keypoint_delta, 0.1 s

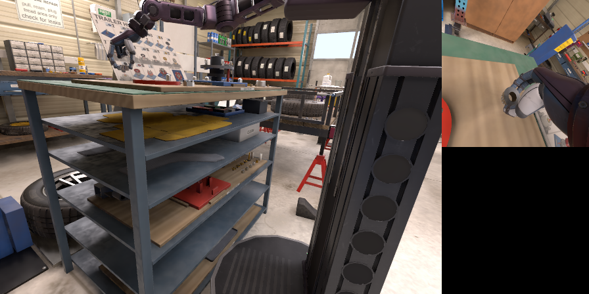R -332 -33 751, 0 100 1, -99 0 -16, 32, tips 13 16 104, 20 61 105, 5 60 105, -8 35 47, -18 35 43. Base. Camera 891, 2 30 95, 100 -5 0

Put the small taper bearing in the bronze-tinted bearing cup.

R553481530485499500514499501t501514497i499493499m501494499r500499501l500500500 B500500500
